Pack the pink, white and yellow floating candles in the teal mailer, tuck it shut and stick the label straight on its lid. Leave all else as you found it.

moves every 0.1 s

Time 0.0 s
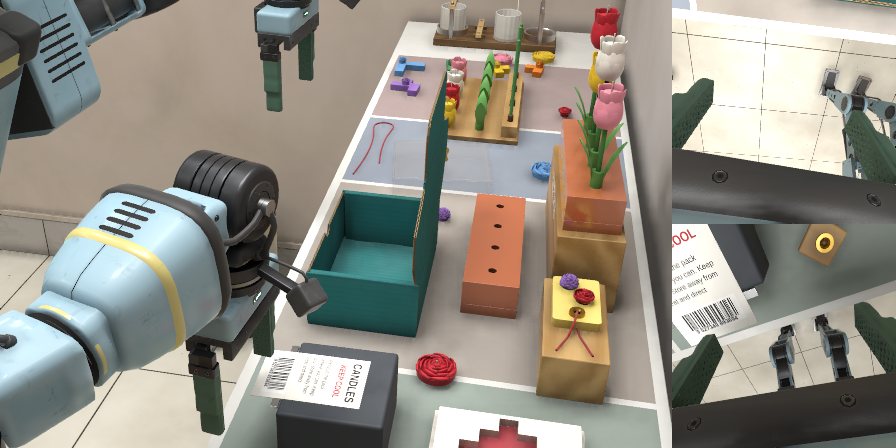C530 R477648420499600499468499405110e435602357 L486621545499600500468500405110e428593589

hold
R500496500e499503502 L500496500
R500487500500500499500e497505505 L500488500499500499500e500492500
R501477499e494501508 L499479499e499486500
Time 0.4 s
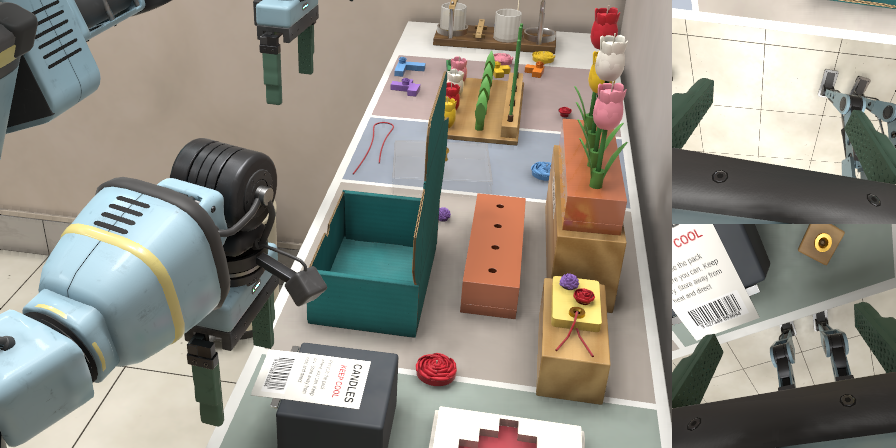C530 R477643420500600499468500405110e434603358 L486617545500600499468499405110e428591589

R500472499499500499500e493496511 L499474499499500499500e500480500
R500474499e492493512 L500474499e499475500
R499481500e490494512 L500480499e498473500
R499487500e488495513 L501485499e496471501
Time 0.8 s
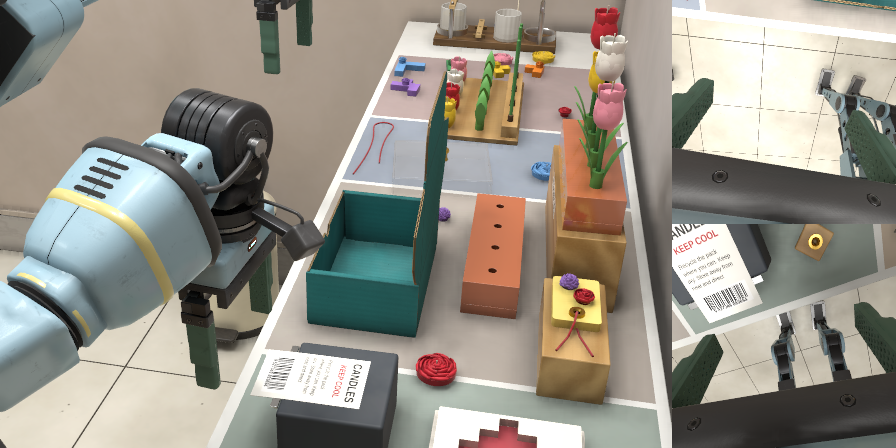C530 R477632420501600499468499405110e431600363 L486606545501600499468499405110e428581589

R499495500500500502500e487499515 L501493499501501501500e495471501
R499504500501500502500e491508512 L501502499501501502500e498481500
R500507500e497509505 Le499494500
hold
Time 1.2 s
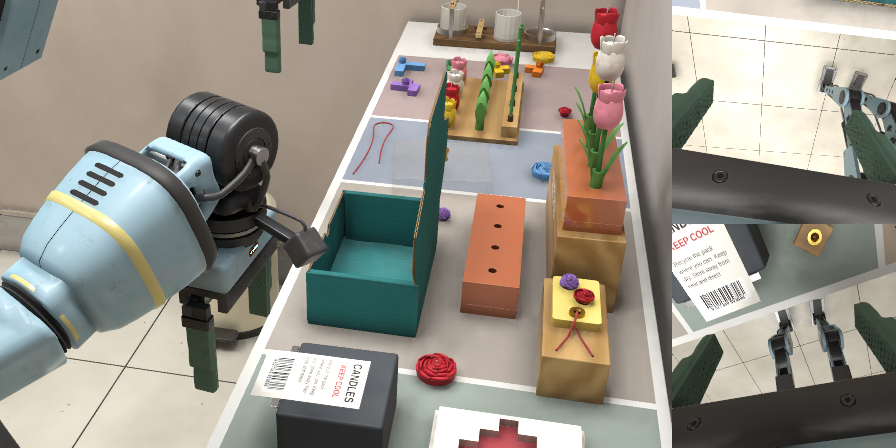C530 R477634420499600500468499405110e427602367 L486606545499600500467499405110e426573589

hold
hold
hold
B500502499
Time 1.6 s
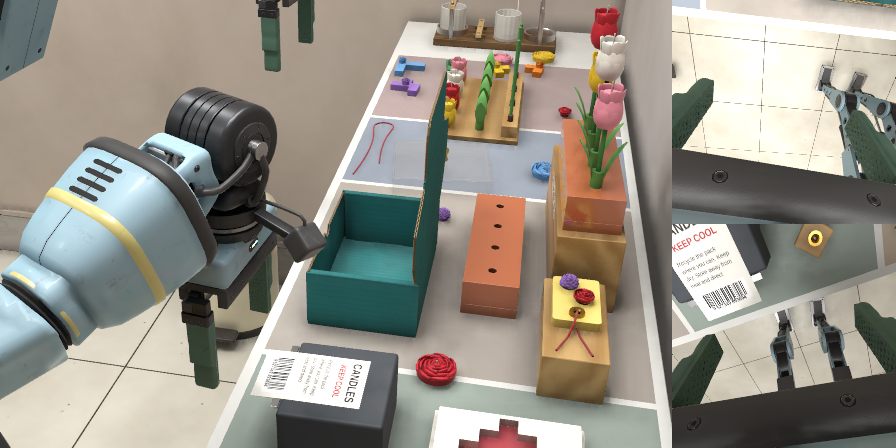C530 R477633420500600500468499405110e427602367 L486606545499600500467499405110e426573589

B500506497
B499510495
B499513493
B499516491
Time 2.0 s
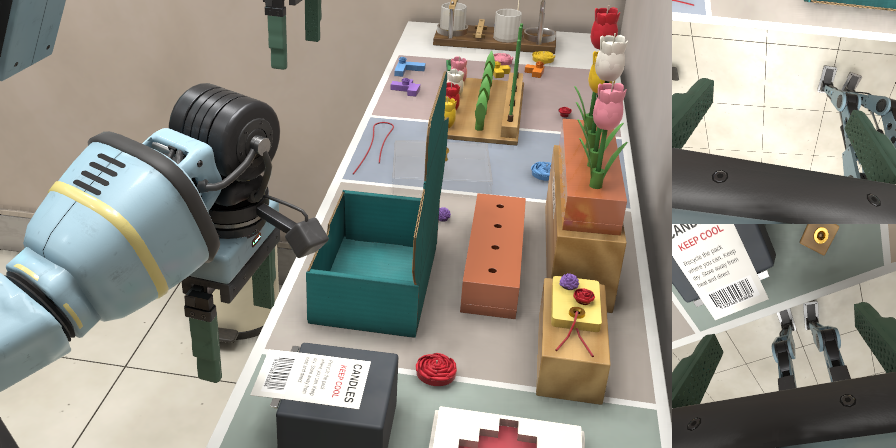C530 R478633423500600500467499406110e427602370 L489606547499600500466499406110e429573592

B499520489
B499523488
B499525487
B499528485
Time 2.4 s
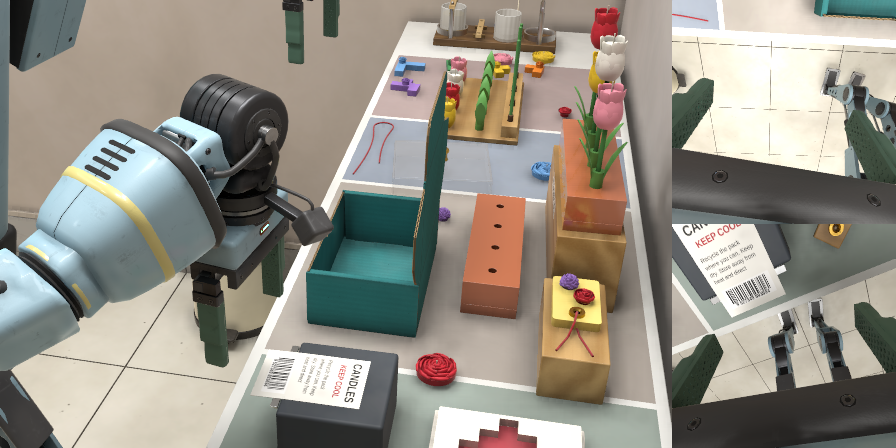C530 R480633428500600500463499407110e426602377 L495606552499600500462499407110e437573598

B499530484
B499532483
B499534482
B499536481
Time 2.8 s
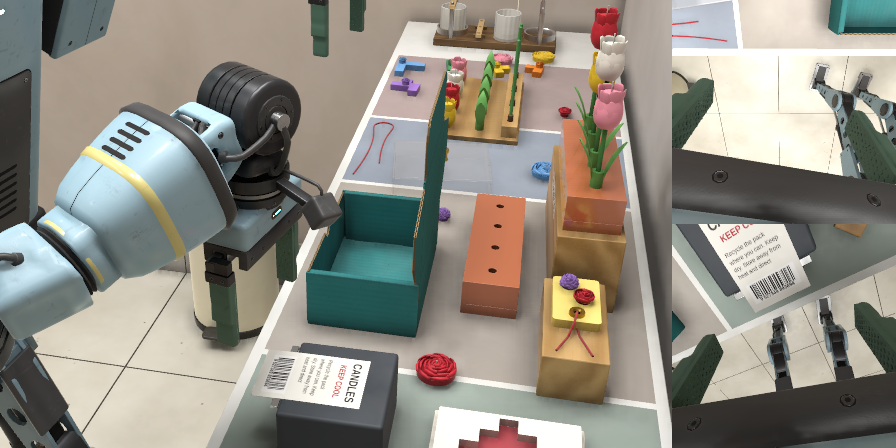C530 R482633436500600500458500409110e426602387 L504606559499600500457500410110e448573608

B498537480
B498538479
B499539479
B499539479
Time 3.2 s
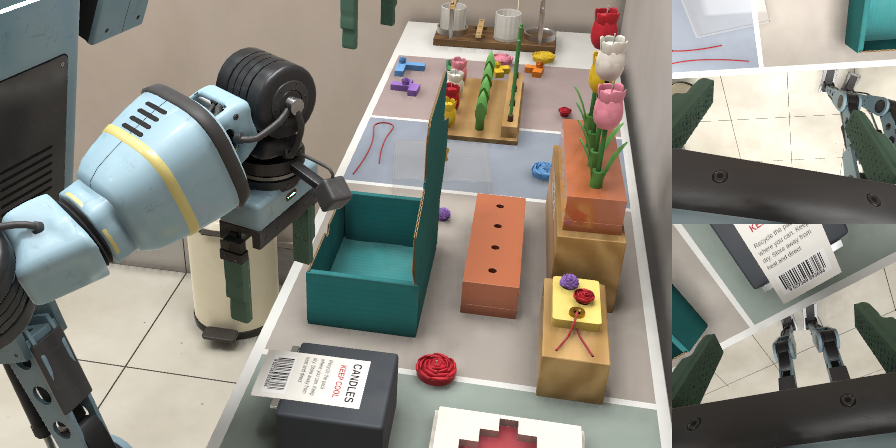C530 R486633444500600500453500412110e427602399 L515606566499600500452500412110e463573618

B498539479
B498539480
B499538480
B499537480
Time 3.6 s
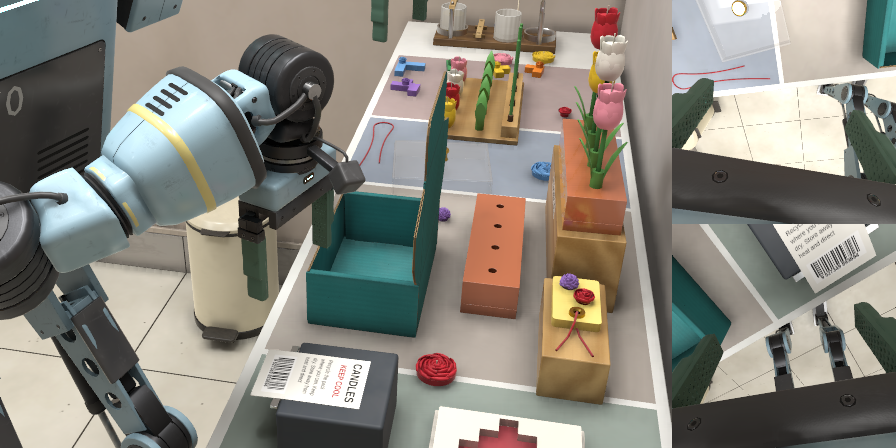C530 R490633453500600500447499415110e428602412 L527606573499600500446499416110e477573628

B499536480
B499535482
B498533483
B498531484
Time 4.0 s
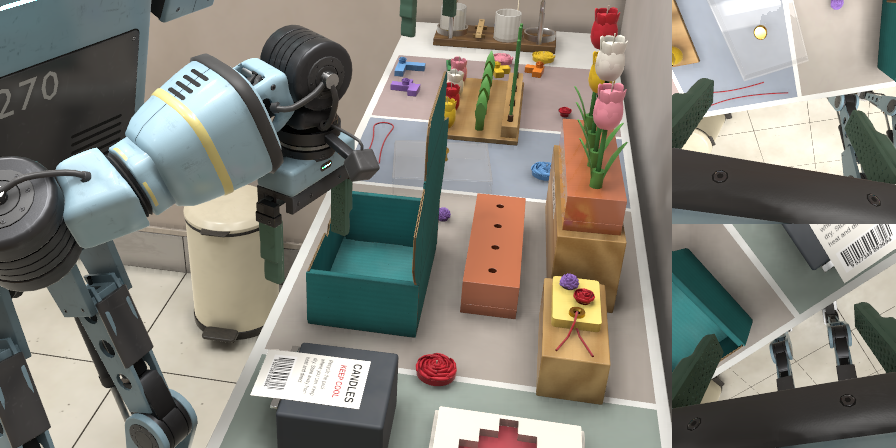C530 R494633461500600500443499418110e430602423 L538606578499600500442499419110e492573636

B499528484
B499526486
B499523488
L500500500 B499520489
